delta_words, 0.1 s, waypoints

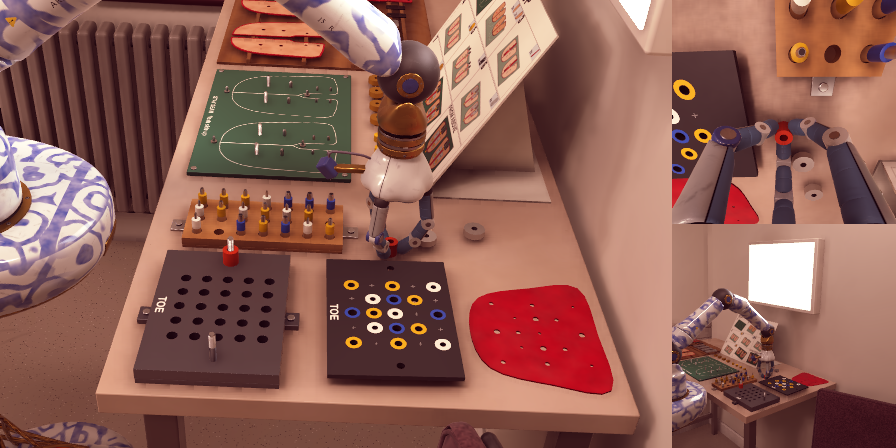R 104 685 918, 0 100 0, 51 0 86, 14, tips 0 -16 146, 13 7 147, -13 7 146. Base. Camera 702, 3 58 81, 100 -4 0

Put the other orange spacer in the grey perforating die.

R left 4 up 36 near 4 close 14t500507497i489494493m511494494 B501501500
